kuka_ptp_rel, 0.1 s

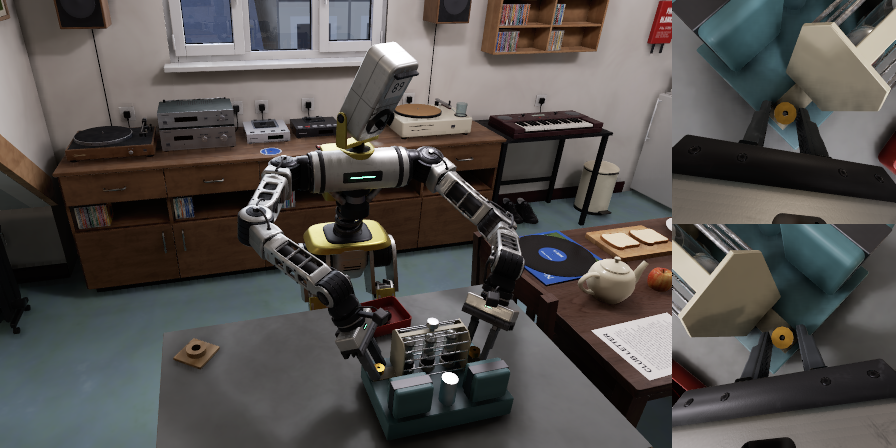R joints 87 24 -95 58 -75 57 -28, 636 -100 76, 27 42 -87, 83 -55 0, 32. L joints 67 27 -54 65 -108 75 -25, 625 138 74, 30 -39 -87, -80 -60 -1, 33. Torso joints 410. Base. Camera 1403 -371 856, -86 20 -47, 21 98 1

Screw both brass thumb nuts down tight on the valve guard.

R: PTP_REL {A1 -0.73, A2 -2.94, A3 1.96, A4 -7.13, A5 2.56, A6 4.72, A7 -10.79}
L: PTP_REL {A1 -0.68, A2 0.25, A3 -0.26, A4 2.53, A5 -3.73, A6 -0.13, A7 8.84}
